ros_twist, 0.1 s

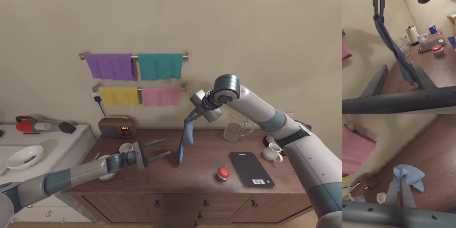R 609 -101 451, 52 26 -81, -55 -62 -55, 8. L 560 31 286, 44 -90 -9, -85 -38 -37, 65. Base. Head 0 35. Camera 144 1 802, 82 0 -58, 0 -100 0

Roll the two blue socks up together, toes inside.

right_twist: {linear: {x: -0.002, y: 0.014, z: 0.158}, angular: {x: 0.41, y: -0.29, z: -0.21}}
right_gripper: {position: 0.006}
left_twist: {linear: {x: 0.000, y: 0.000, z: 0.000}, angular: {x: 0.00, y: 0.00, z: 0.00}}
left_gripper: {position: 0.065}
cmd_vel: {linear: {x: 0.000, y: 0.000}, angular: {z: 0.00}}
head: {pan: 0.00, tilt: 0.00}
